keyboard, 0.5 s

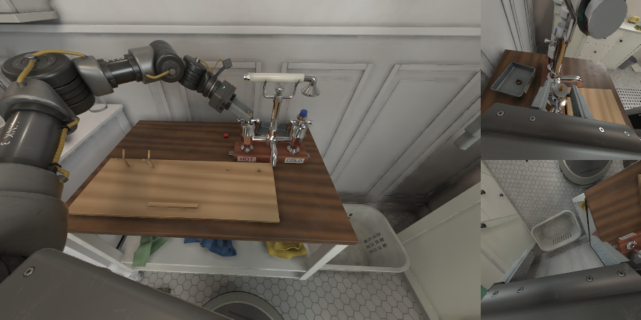R 462 187 225, 0 100 0, -96 0 28, 110. L 25 278 506, 82 54 -18, -21 -1 -98, 38. Base. Head 16 44. Camera 459, 0 70 72, 100 0 0

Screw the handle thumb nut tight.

L> s2 q52
